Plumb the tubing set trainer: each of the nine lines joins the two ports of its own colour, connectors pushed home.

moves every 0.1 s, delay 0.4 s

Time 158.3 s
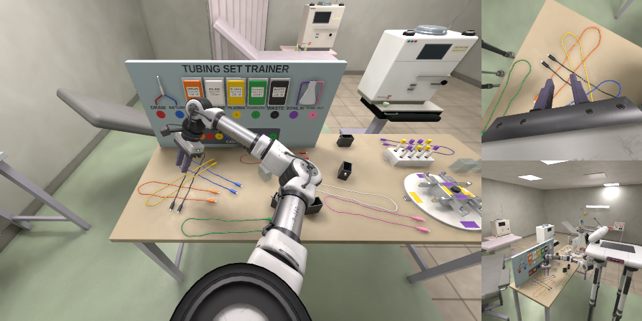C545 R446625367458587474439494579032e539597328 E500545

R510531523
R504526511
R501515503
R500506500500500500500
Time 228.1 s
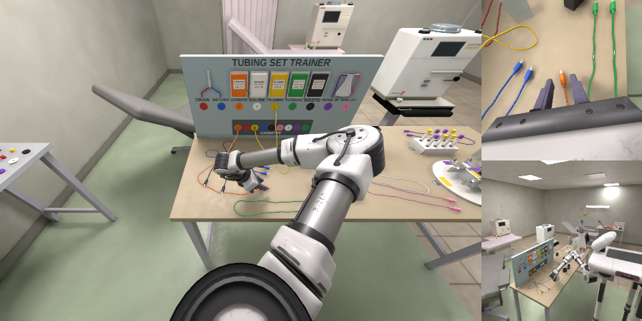C545 R524653364564574520530500405032e556563316 E500545

hold
R500503499
hold
hold
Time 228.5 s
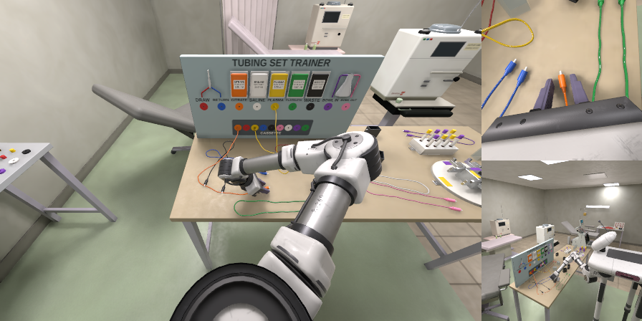C545 R525657365564574521531500405032e556565317 E500545

R500502500499500501468
hold
R500501500
hold
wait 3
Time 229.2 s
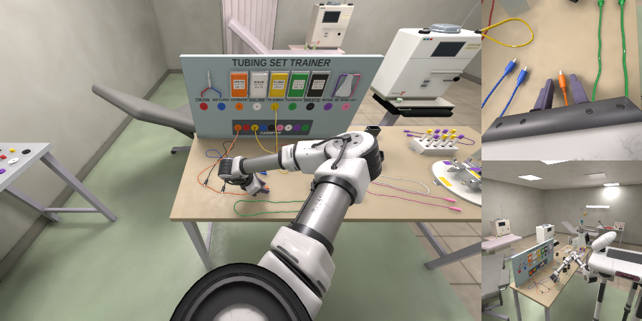C545 R525657365564574521531500405032e556565317 E500545

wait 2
R500485498
R499468497
R497451490500498501500
R493446480499496501500
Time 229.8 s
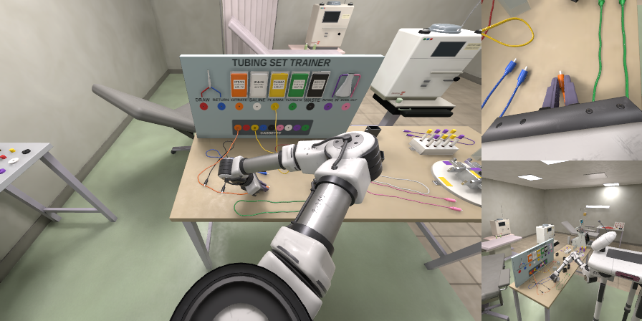C545 R525657365564574521531500405011e556565317 E500545

R486450466498492502500
R480456458496489503500e517483473
R479453464496486503500e518487472
R479445477496486504500e513481472
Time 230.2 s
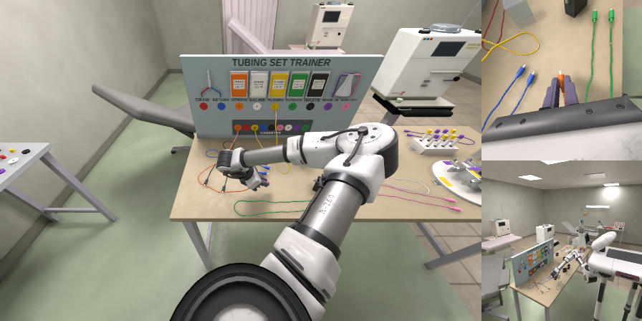C545 R524644362562575522533500406011e558558313 E500545

R480438489497485503500e506472473
R480436496497485503500e504475475
R482434504498485503500e506493485
R483434511499485503500e506502492
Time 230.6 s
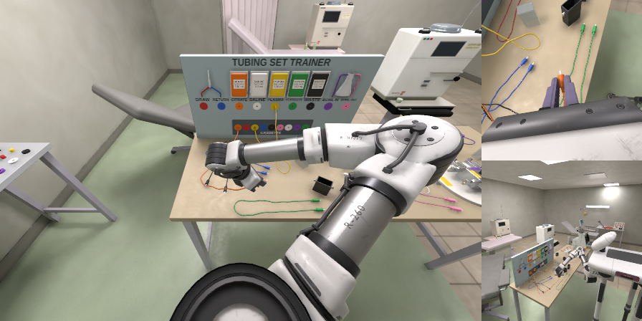C545 R515620347554579529550498413011e564545299 E500545

R485436520501485502500e502500497
R487439529504484501500
R490445542507484501500
R493453552509484501500
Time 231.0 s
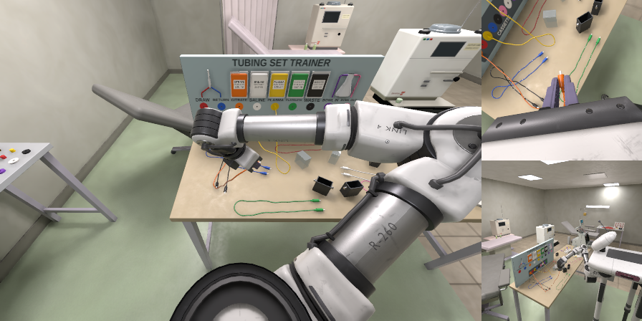C545 R509597347545582536565499424011e566539293 E500545

R496466562509484500500
R498477567508484499500e496518521
R498495569505485499500e494530531
R497511568500485499500e491531533
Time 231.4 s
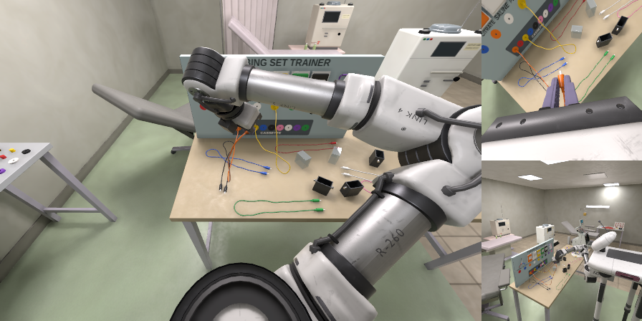C545 R504572363532579552581505442011e565538293 E500545

R495527564497485498500
R493537558496484498500
R491545552497485499500
R491550549498485499500
